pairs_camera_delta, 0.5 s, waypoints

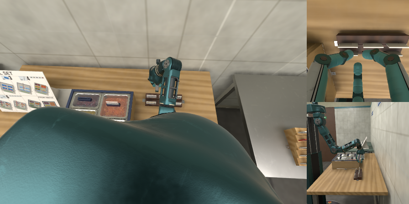R 22 -94 805, -1 43 90, 84 49 -22, 22, tips 0 -19 152, 17 10 152, -17 10 152. Base. Camera 846, 0 -41 -91

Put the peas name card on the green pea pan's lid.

position x=+134 y=+32 z=+30 rotation rx=+1.3 ry=+0.5 rz=-0.2 grip=+1 thumb thumb_x=+0 thumb_y=-1 thumb_z=+0 index index_x=+0 index_y=+0 index_z=+0 middle middle_x=+0 middle_y=+0 middle_z=+0 | base forward=+0 left=+0 turn_left=+0.0
